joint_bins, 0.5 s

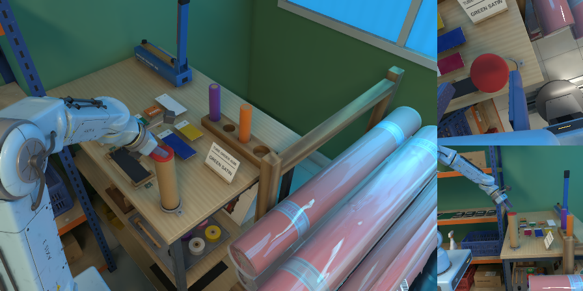R joints -44 7 -3 122 -58 43 -107, 444 219 267, 57 -10 -81, -17 -99 0, 72. Torso joints 542. Base. Camera 125 -365 917, 47 54 -69, 75 -66 0

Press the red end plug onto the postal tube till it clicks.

126 107 135 111 141 167 88 253 128 128 128 128
